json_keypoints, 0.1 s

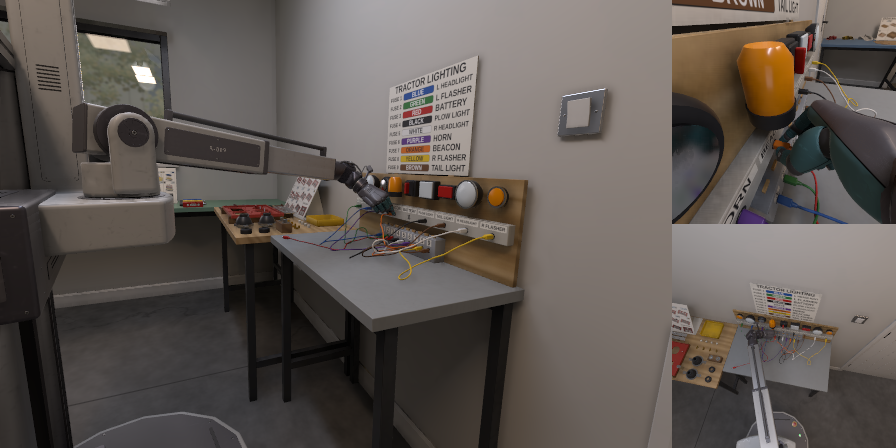R 897 58 910, 62 -11 -78, -16 -99 0, 0, tips 13 45 120, 15 65 123, 7 33 70, -8 29 64, -17 31 56. Base. Camera 20 -864 1074, 56 81 -17, 83 -56 2
{"arm": {"points": [822.5, 70.4, 1003.3, 898.9, 67.6, 910.2, 895.6, 47.9, 910.3], "thumb": [13.4, 44.9, 120.1], "index": [15.4, 65.3, 122.6], "middle": [6.9, 33.0, 70.4], "ring": [-7.8, 28.7, 63.5], "little": [-17.1, 30.8, 56.3]}, "base": [0.0, 0.0, 0.000]}

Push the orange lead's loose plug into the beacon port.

{"arm": {"points": [825.5, 69.7, 1001.7, 902.1, 67.8, 908.8, 899.0, 48.0, 908.8], "thumb": [17.3, 59.9, 113.1], "index": [18.3, 45.2, 117.6], "middle": [7.0, 33.1, 69.4], "ring": [-7.8, 29.3, 62.6], "little": [-16.3, 30.9, 56.9]}, "base": [0.0, -0.1, 0.000]}
